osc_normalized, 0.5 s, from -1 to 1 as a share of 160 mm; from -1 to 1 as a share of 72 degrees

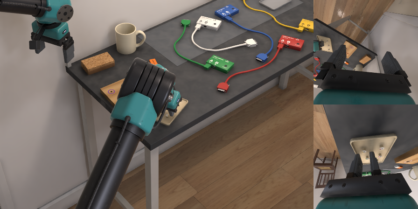R 787 -100 35, 40 -1 -92, 0 100 -1, 22. L 626 204 275, 0 0 -100, 0 100 0, 94. Camera -364 -636 1207, 66 33 -67, 45 -89 0

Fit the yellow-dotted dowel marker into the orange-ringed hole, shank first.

[0.003, -0.006, -0.034, 0.000, 0.000, 0.000, 0.53, 0.000, 0.000, 0.000, 0.000, 0.000, 0.000, -1.00]
